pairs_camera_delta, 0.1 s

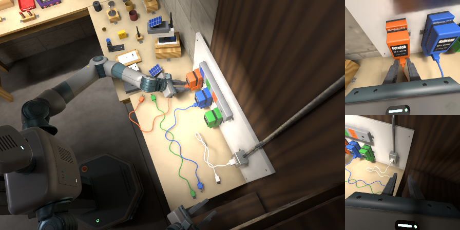R 135 346 893, 66 -18 73, 55 77 -31, 39. L 72 -159 1337, 73 -4 68, 37 86 -35, 30. Base. Camera 1278, -3 -36 -93

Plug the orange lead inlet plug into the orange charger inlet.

R: position x=-1 y=+0 z=-1 | L: position x=+0 y=+1 z=-2 grip=+9 | base forward=+0 left=+0 turn_left=+0.0
